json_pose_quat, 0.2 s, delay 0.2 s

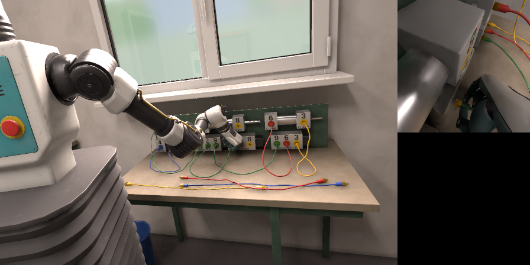R 504 -567 39, 44 19 -88, -29 -89 -34, 1, tips 17 35 105, 19 56 108, 7 45 63, -10 44 56, -22 42 51. Base. Camera -564 -406 478, 96 -1 -29, -6 -99 -14
{"arm": {"position": [0.504, -0.567, 0.039], "rotation": [0.140, -0.951, 0.184, -0.204], "gripper": 0.001, "thumb": [0.017, 0.035, 0.105], "index": [0.019, 0.056, 0.108], "middle": [0.007, 0.045, 0.063], "ring": [-0.010, 0.044, 0.056], "little": [-0.022, 0.042, 0.051]}, "base": [0.000, 0.000, 0.000]}

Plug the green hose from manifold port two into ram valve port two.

{"arm": {"position": [0.518, -0.569, 0.043], "rotation": [0.132, -0.942, 0.241, -0.193], "thumb": [0.023, 0.062, 0.087], "index": [0.026, 0.030, 0.086], "middle": [0.007, 0.045, 0.062], "ring": [-0.011, 0.044, 0.055], "little": [-0.022, 0.042, 0.050]}}
